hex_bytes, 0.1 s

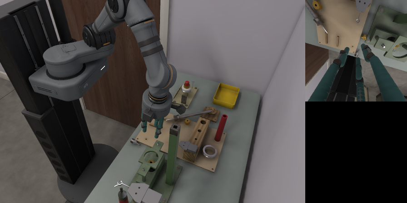R 1 691 576, -9 99 13, 53 15 -84, 47. Base. Camera 805, 0 68 73, 100 0 0

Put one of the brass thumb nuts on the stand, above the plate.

81F8738AF8257EC741AFB800800800
